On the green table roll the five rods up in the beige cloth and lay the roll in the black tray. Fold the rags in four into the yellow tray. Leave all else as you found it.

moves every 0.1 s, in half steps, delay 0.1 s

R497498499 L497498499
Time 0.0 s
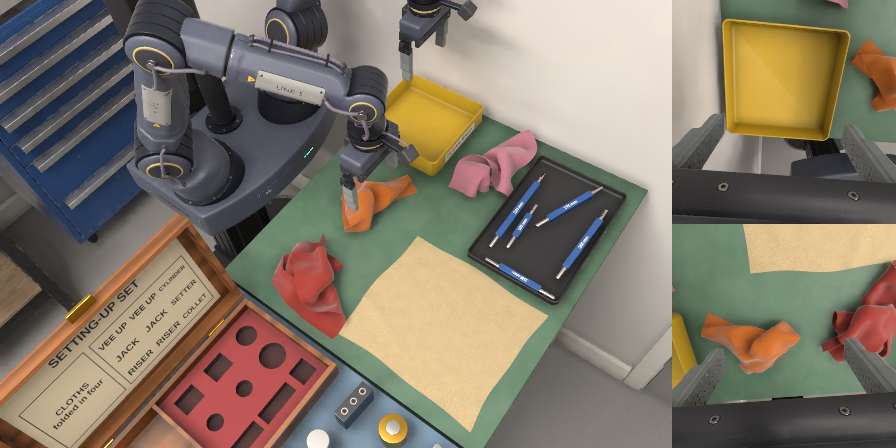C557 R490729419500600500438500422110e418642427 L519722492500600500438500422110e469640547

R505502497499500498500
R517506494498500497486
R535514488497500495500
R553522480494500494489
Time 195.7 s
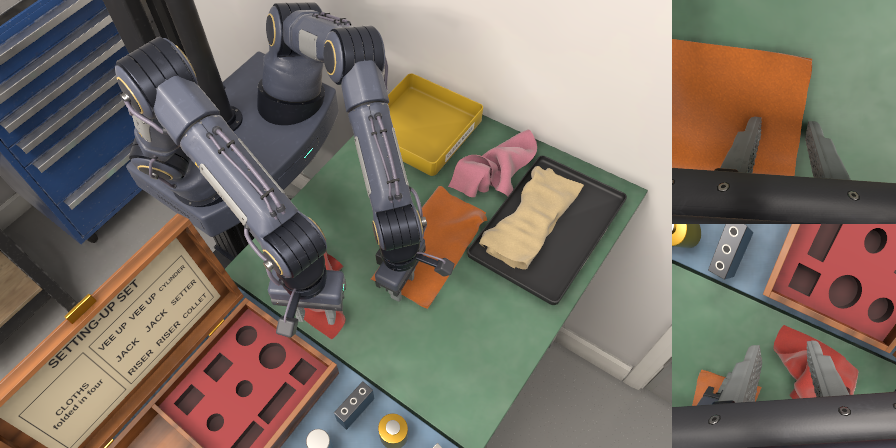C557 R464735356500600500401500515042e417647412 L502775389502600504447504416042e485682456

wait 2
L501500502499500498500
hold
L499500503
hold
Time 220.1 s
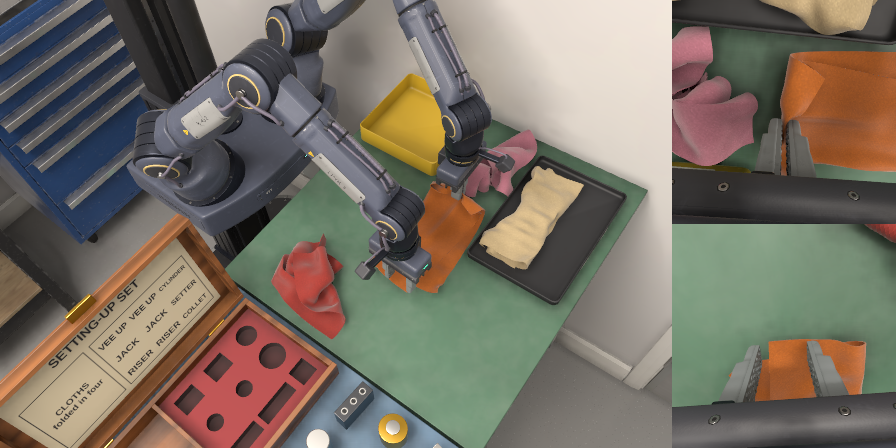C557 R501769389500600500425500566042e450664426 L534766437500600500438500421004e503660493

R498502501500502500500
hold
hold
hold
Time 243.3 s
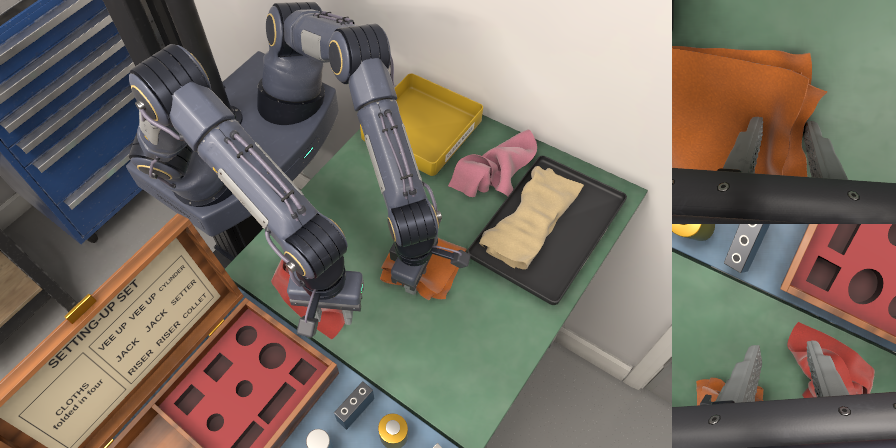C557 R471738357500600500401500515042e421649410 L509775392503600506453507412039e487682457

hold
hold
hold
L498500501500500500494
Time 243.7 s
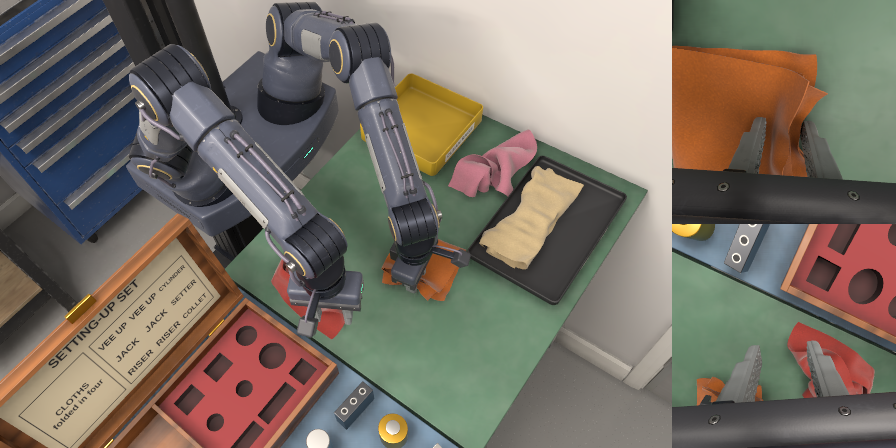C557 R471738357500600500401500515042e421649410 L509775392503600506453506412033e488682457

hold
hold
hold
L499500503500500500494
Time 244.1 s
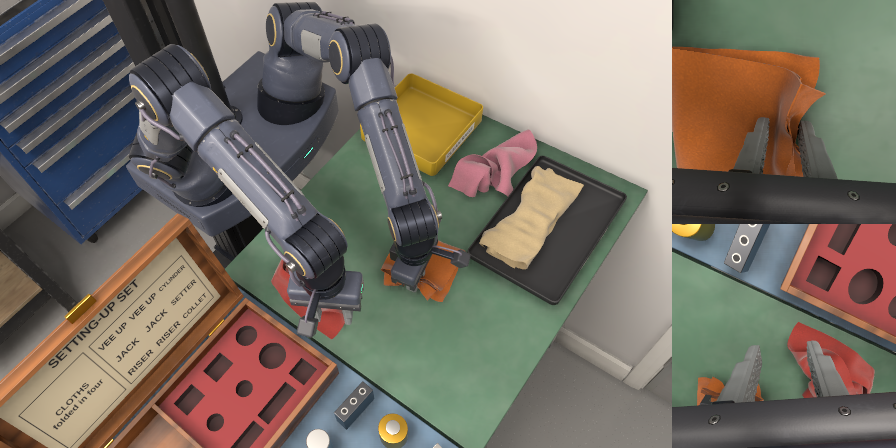C557 R471738357500600500401500515042e421649410 L508775392503600506453507412027e487682457

hold
hold
hold
L499502503497500499494
hold
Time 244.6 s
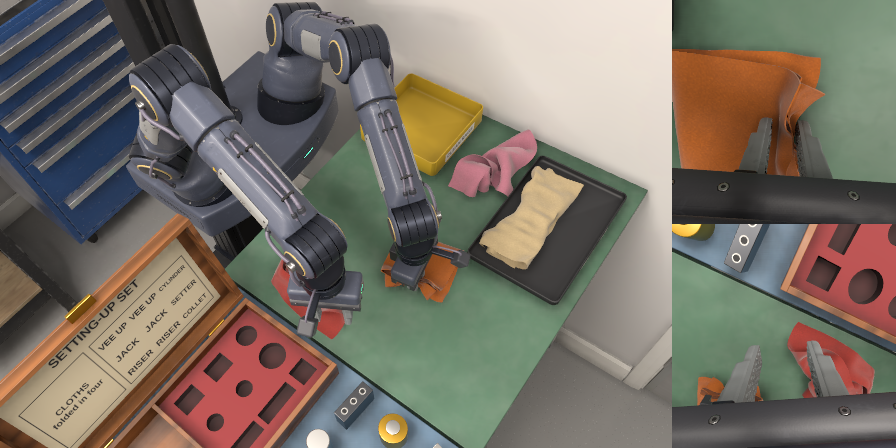C557 R471738357500600500401500515042e421649410 L508775392503600506453507412017e487682457

hold
hold
L499502503500500500494
hold
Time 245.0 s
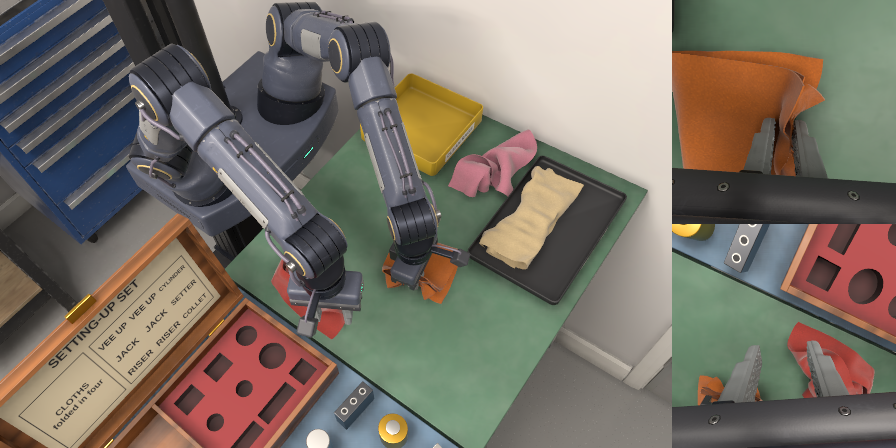C557 R471738357500600500401500515042e421649410 L509775392503600505453506412017e487682457

hold
hold
L498502501500500500496
hold
L499502503
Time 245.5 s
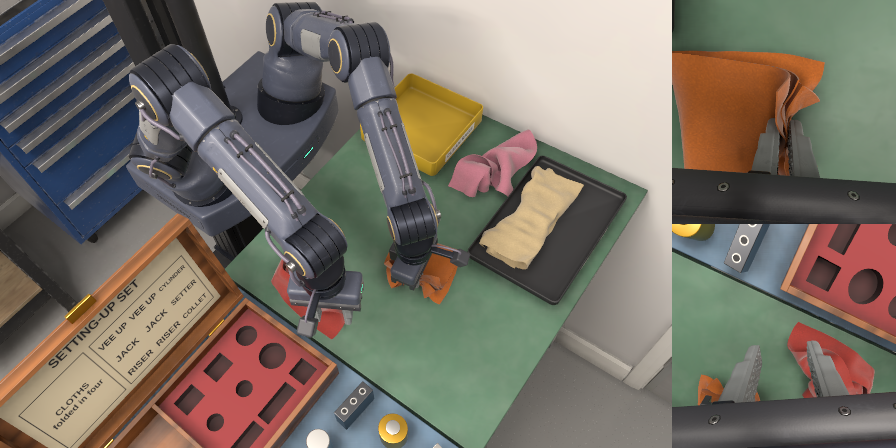C557 R471738357500600500401500515042e421649410 L508775392504600505453507412008e487682457

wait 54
L500498504
L500492504
L501484509
L501474509
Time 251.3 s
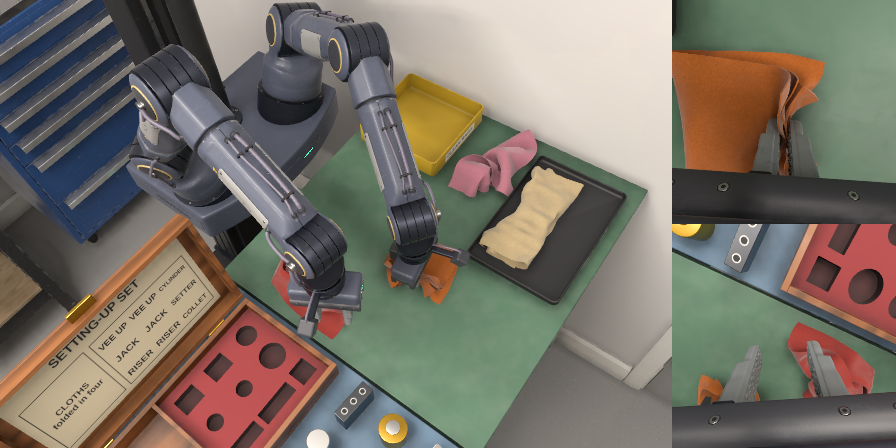C557 R471738357500600500401500515042e421649410 L509774393504600506453507412007e487681457

L502466511
L503462512
L504458514
L505456516503502498500
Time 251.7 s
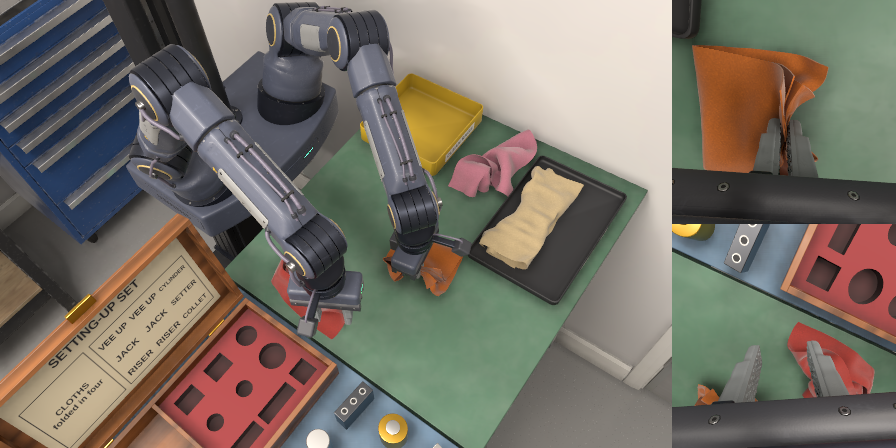C557 R471738357500600500401500515042e421649410 L509766395504600505453506412006e487676461

L504456519507502496500
L503454521510504494500
L505450523511504491500
L504450526514506489500
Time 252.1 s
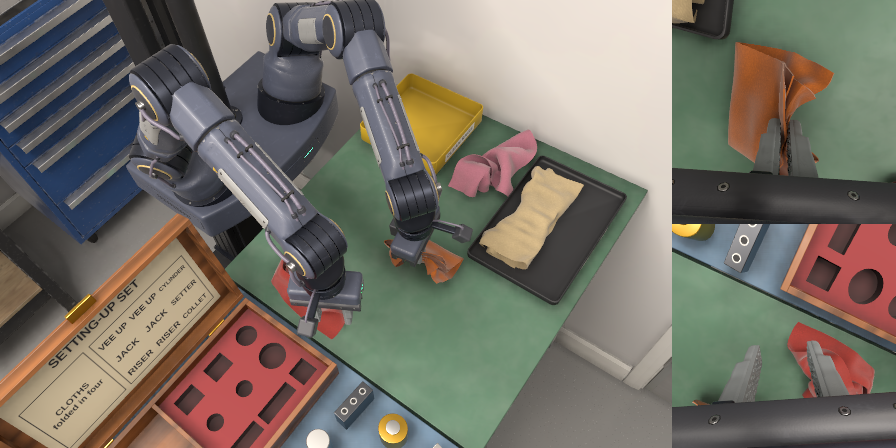C557 R471738357500600500401500515042e421649410 L510758398507599510451512414006e486673462

L503452528514506489500
L503452528514506489500
L504454533514506489500
L504458537514506492500
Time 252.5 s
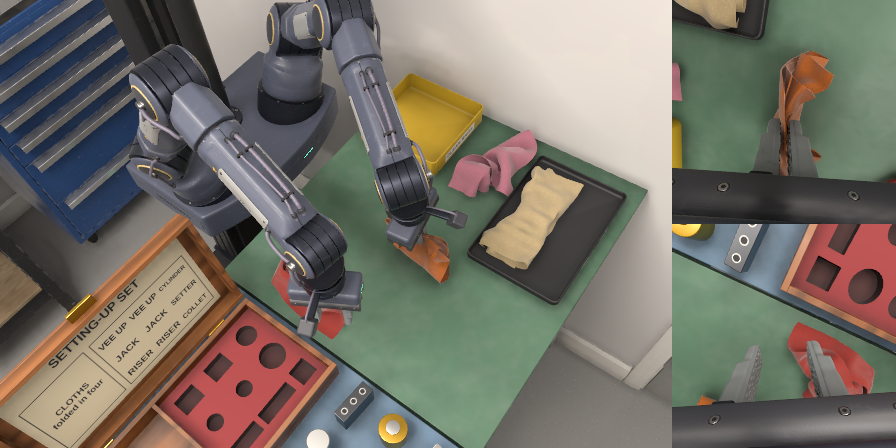C557 R471738357500600500401500515042e421649410 L511748404516596521449526418006e481667464

L504462545512506493495
L503466552510506494500e498472527
L503470555510506494500e501470532
L503472559510506497500e500468535
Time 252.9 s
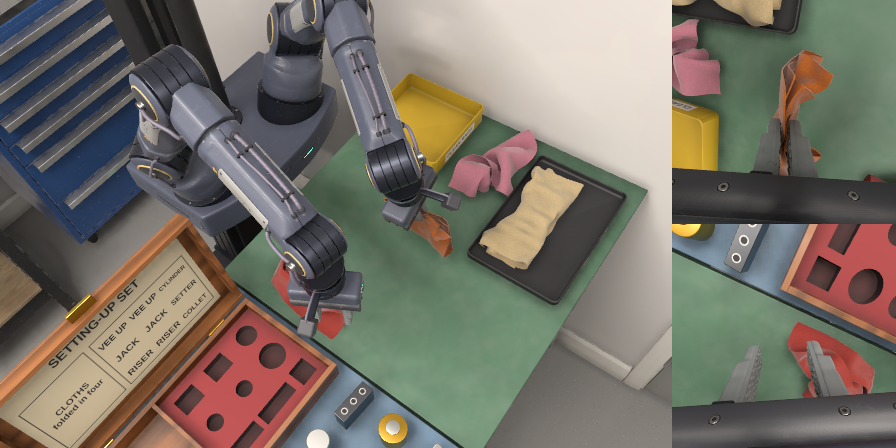C557 R471738357500600500401500515042e421649410 L512742412521594526447534422005e479663468

L504474561510506497500
R499500503 L504476561508506498500
L503478555508504498500
L504480545506504499500
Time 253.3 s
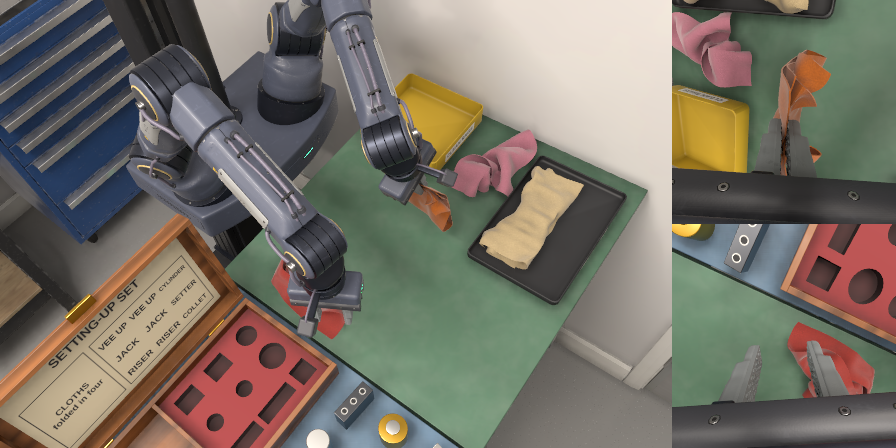C557 R471738357500600500401500515042e421649410 L513737424524592531445539426005e479656476

L501486532505504497500
L501490521503502498500
L498494513
hold
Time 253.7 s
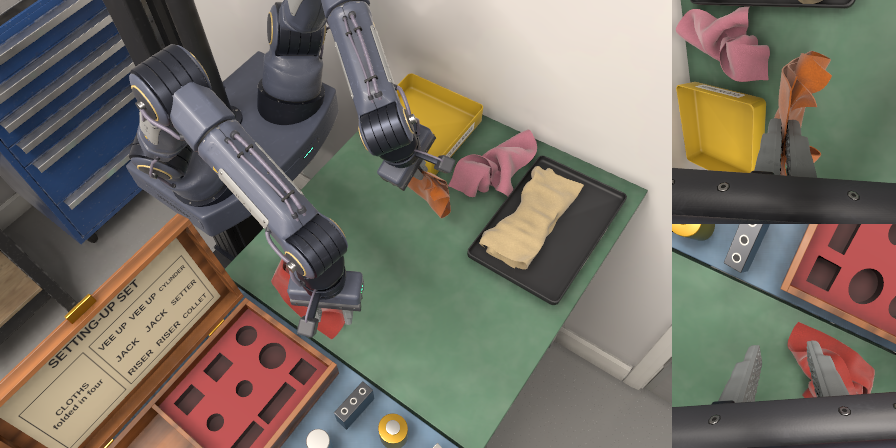C557 R471738357500600500401500515042e421650410 L513734429526591533444542429005e478652481

hold
hold
hold
hold
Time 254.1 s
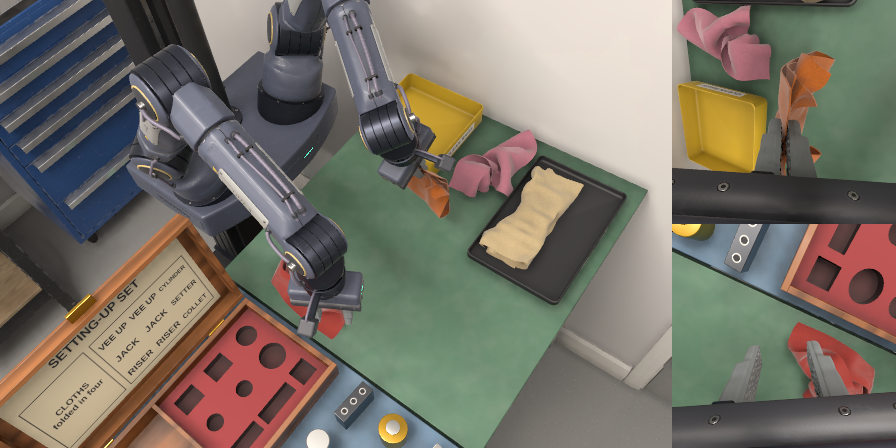C557 R471738357500600500401500515042e421649410 L513734430526591533444542429005e478652481

hold
hold
hold
hold
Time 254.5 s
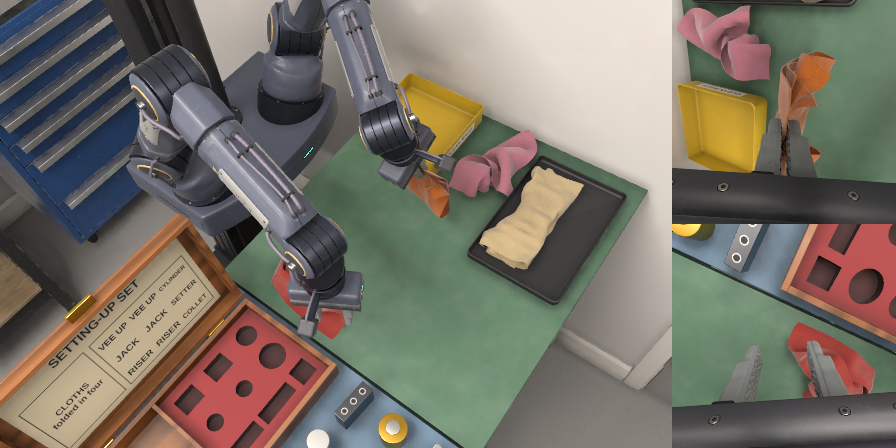C557 R471738357500600500401500515042e421649410 L513734430526591533444542429005e478652481

hold
hold
L500500512
L503500524
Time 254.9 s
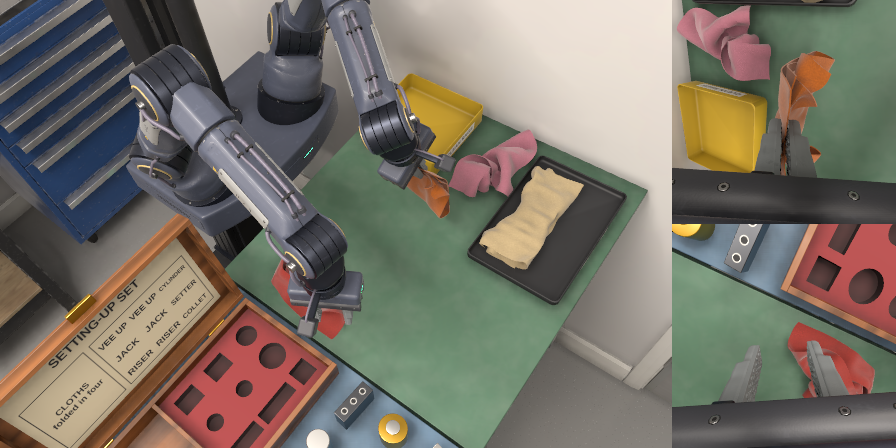C557 R471738357500600500401500515042e421649410 L513734430526591533444542429005e478652481

L508498544
L512498558
L512498570
L511498573
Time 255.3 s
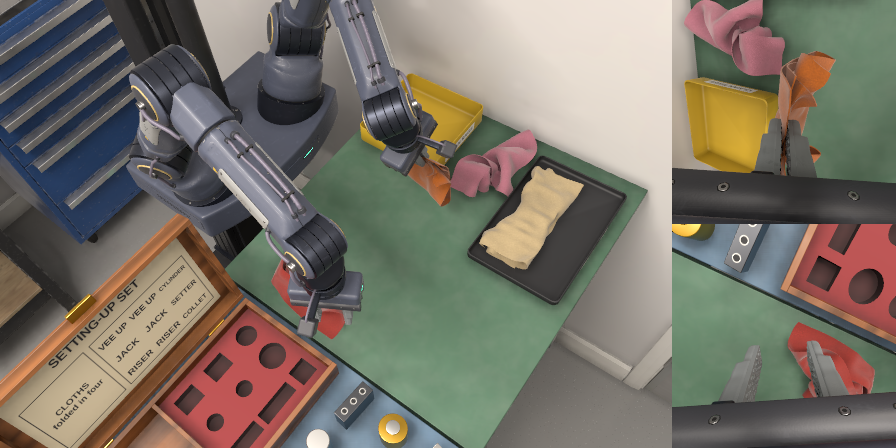C557 R471738357500600500401500515042e421649410 L515734440526591533444542429005e479647489

L512498574
L513498572
L511498573
L512498574
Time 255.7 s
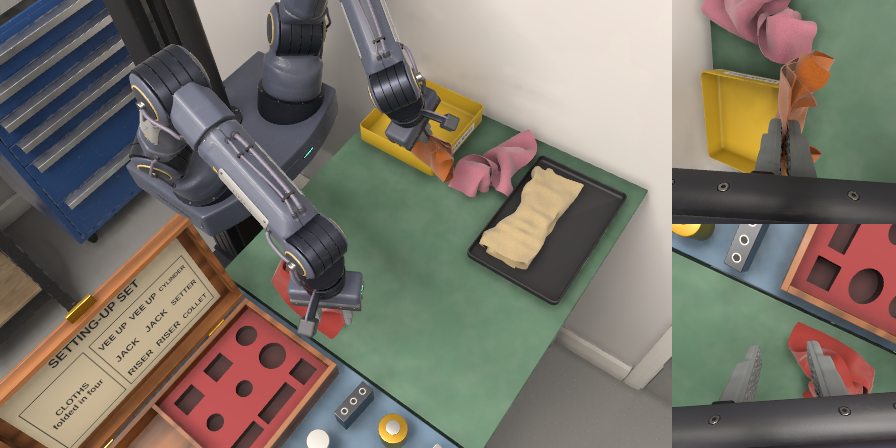C557 R471738357500600500401500515042e421650410 L518734453526591533444542429005e479644498

L512498574
L512498574
L511500573
L512502570
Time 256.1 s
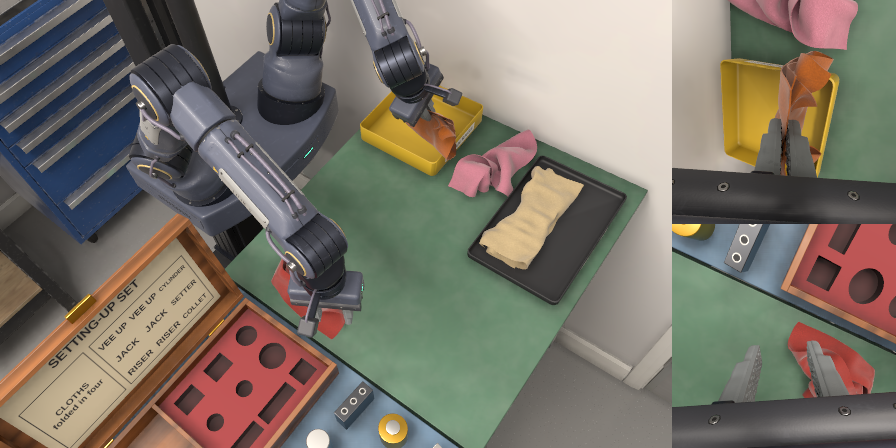C557 R471738357500600500401500515042e421650410 L520734468526591533444542429005e479641509

L510504567
L510508564
L510512559
L509516558
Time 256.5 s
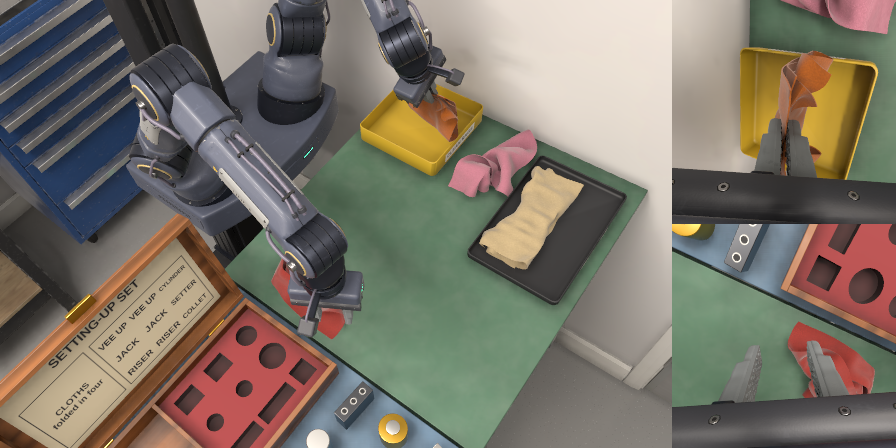C557 R471738357500600500401500515042e421650410 L523736481526591533444542429005e478639519

L508516556
L510516555
L509516553
L508518549
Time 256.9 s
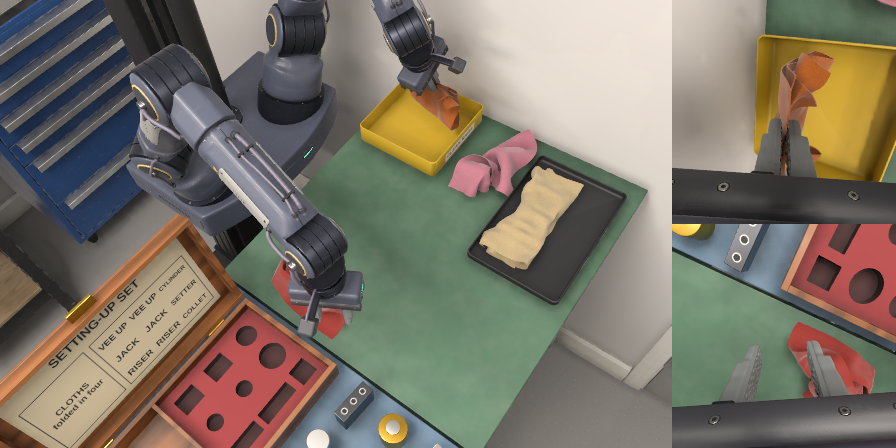C557 R471738357500600500401500515042e421650410 L525740494526591533444542429005e477639527

L505522539
L502528527
L501532513
L499536505
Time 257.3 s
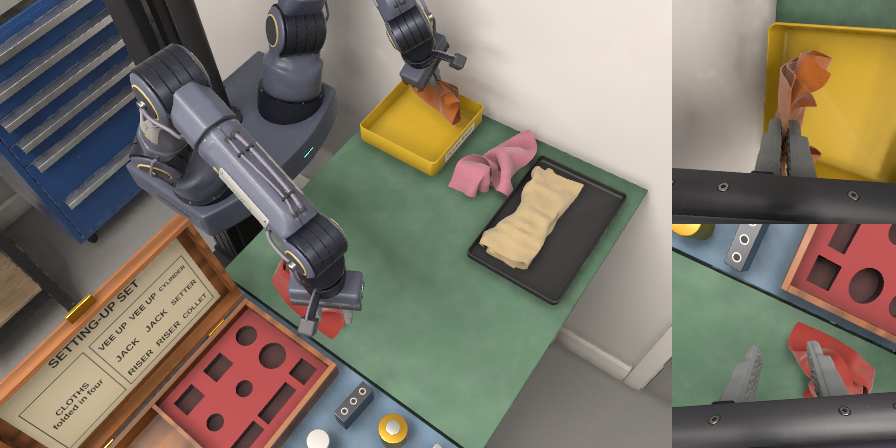C557 R471738357500600500401500515042e421650410 L526746500526591533444542429005e478639528

L496536500
L495534499
L491530494
L489528490
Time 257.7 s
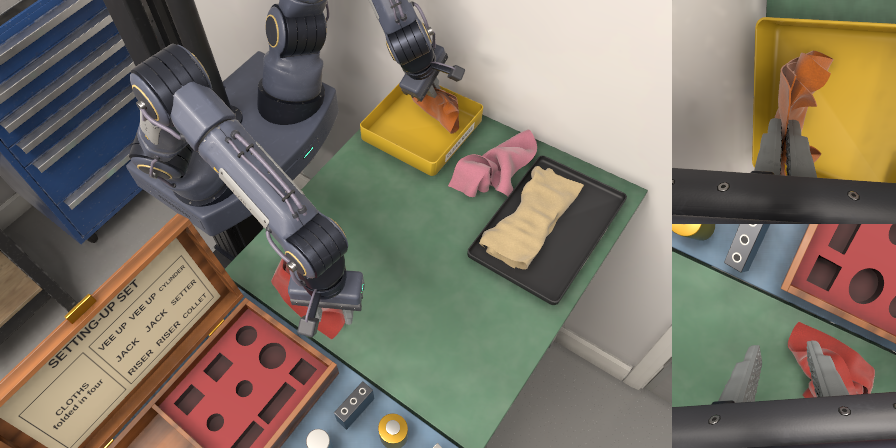C557 R471738357500600500401500515042e421650410 L526752499526591533444542429005e481640523

L486526485
L486524485
L485526483
L485524483
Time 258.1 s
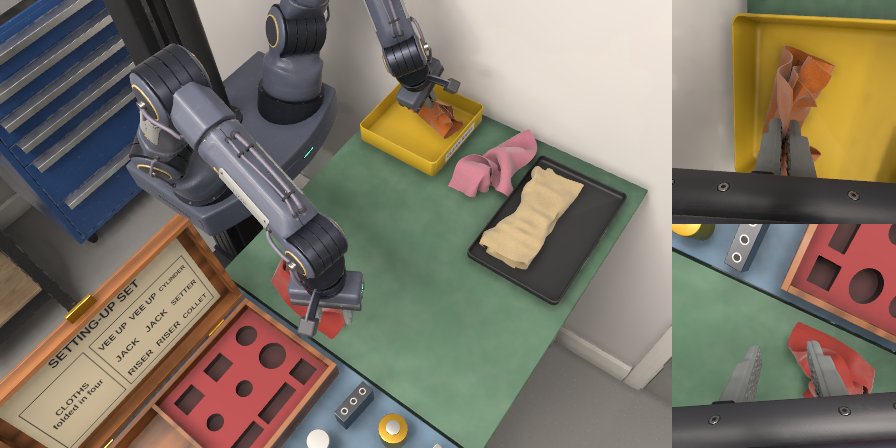C557 R471738357500600500401500515042e421650410 L524758496526591533444542429005e483641517

L485524483498500501500
L483522484495500503500
L483522484491500505500
L486520485490500506500
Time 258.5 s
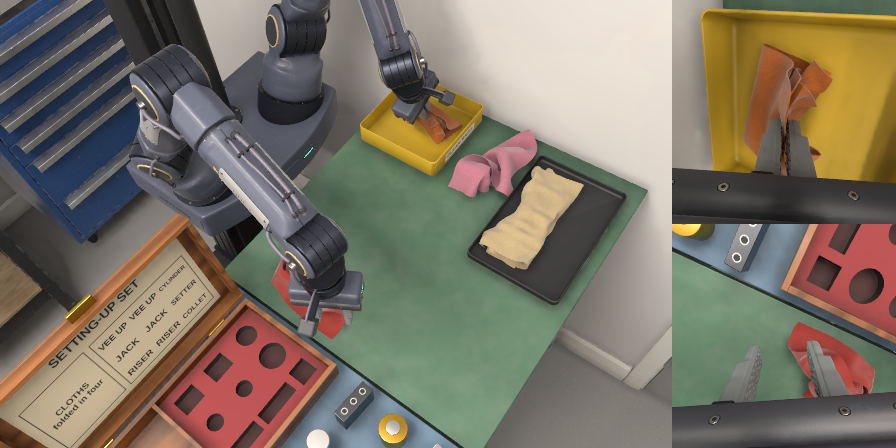C557 R471738357500600500401500515042e421650410 L521763493525592531443540428005e485643511

L486520485489500509500
L486520485487500510500
L486518485487502510500
L487516487489500509500
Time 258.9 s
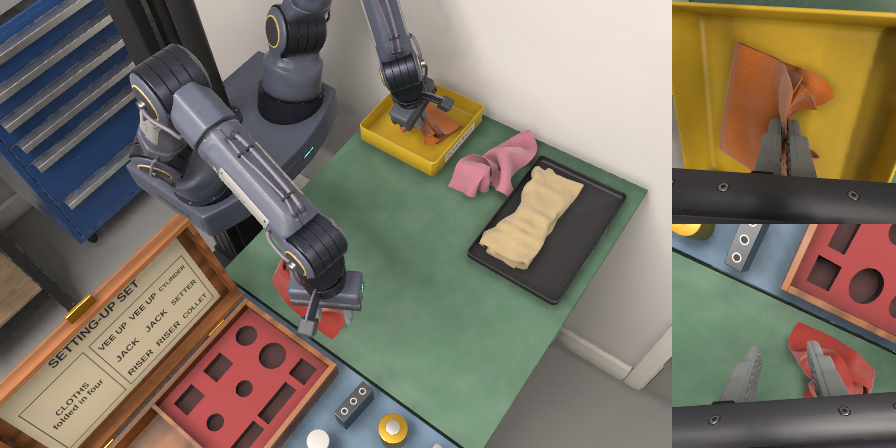C557 R471738357500600500401500515042e421650410 L518767489519595524441531425005e487644510

L488516488491500505500
L489514490495500503500
L490512492
L491510494
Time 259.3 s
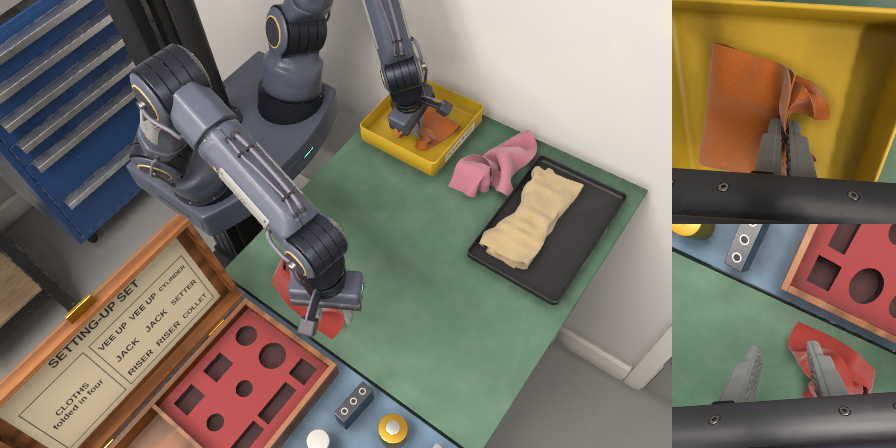C557 R471738357500600500401500515042e421650410 L516770487516597519440525424005e489645510

L494508494
L495506496
hold
hold
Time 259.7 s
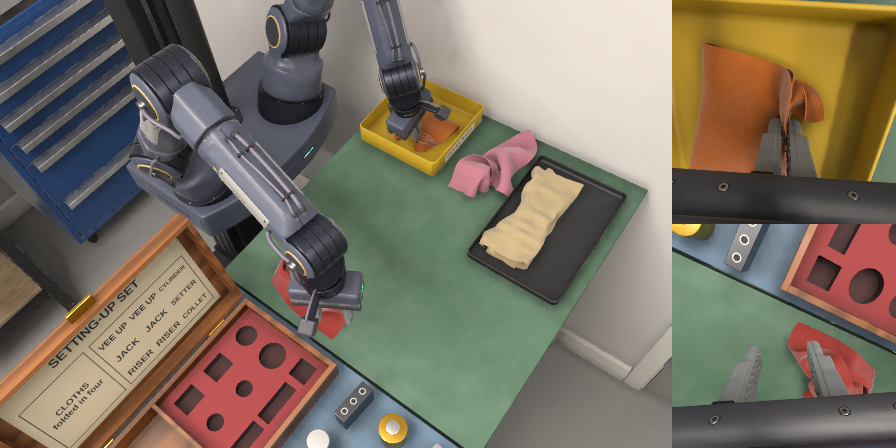C557 R471738357500600500401500515042e421650410 L515772486516597519440525424005e490646507

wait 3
L498500501
hold
hold
L497500499497500502509
L496500498495500503510
L496498498492500507508
L495498496491500508512
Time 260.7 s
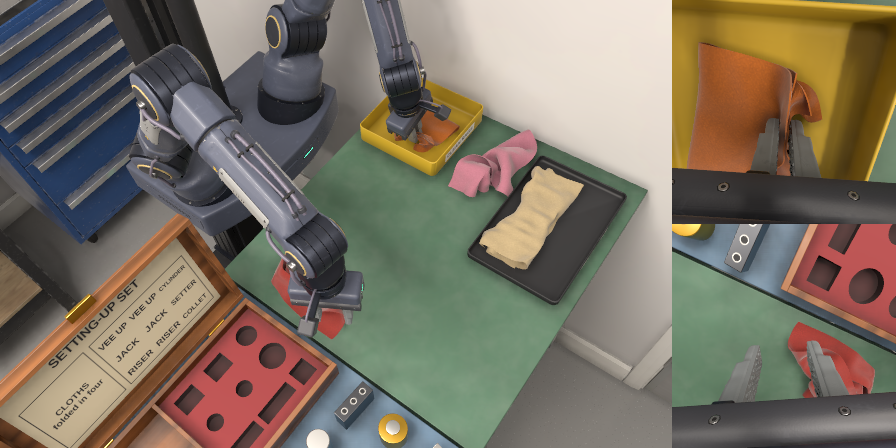C557 R471738357500600500401500515042e421650410 L515772485514597517440522423015e490646508

L495498496489500509500
L492498495489500509515
L493496497489500509500
L495496496490500506506
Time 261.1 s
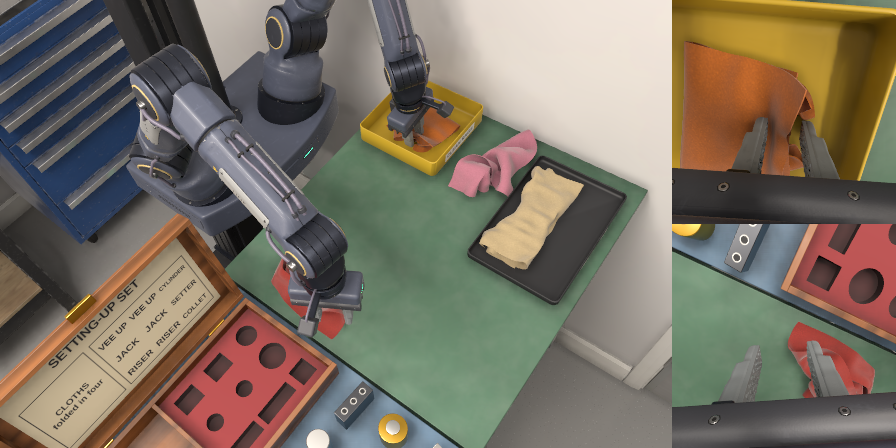C557 R471738357500600500401500515042e421650410 L514772484507599509439512422030e492646514

L495492496490500506500
L496486498491500505500
L498476501494500506500
L499468503
